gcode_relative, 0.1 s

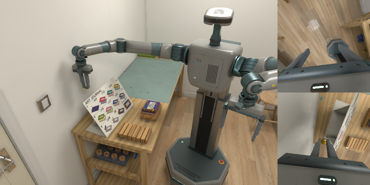R 594 -672 308, 0 -1 -100, -39 92 -1, 24. L 473 310 349, 0 0 -100, 0 -100 0, 128. Base. Camera 1254 397 1013, -63 -55 -55, -64 77 -4

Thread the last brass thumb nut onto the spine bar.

T1 G91 G1 X-5.4 Y15.4 Z0.1 A-0.1 B0.2 C4.1 S16.2
